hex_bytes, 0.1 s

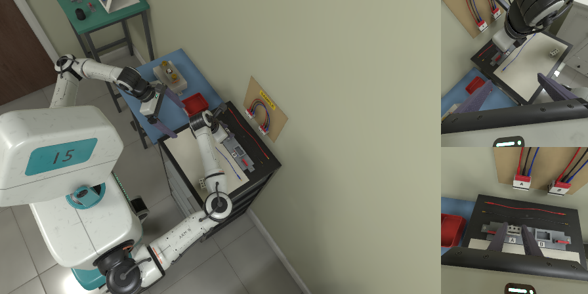R 123 1081 584, 47 82 32, 57 0 -82, 39. L -86 988 575, 57 82 -9, -16 0 -99, 128. Base. Camera 1128, 8 90 42, 100 -8 0

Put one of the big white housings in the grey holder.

7F880080A800800800C44800800800800800800000800800800
